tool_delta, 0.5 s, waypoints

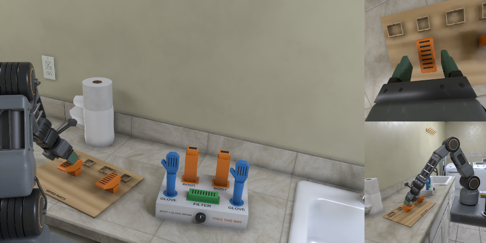R -387 708 1155, 29 82 49, 86 0 -50, 66. Base. Camera 809, 3 42 90, 100 -6 0

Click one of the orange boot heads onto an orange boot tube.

R500502568 B500500500
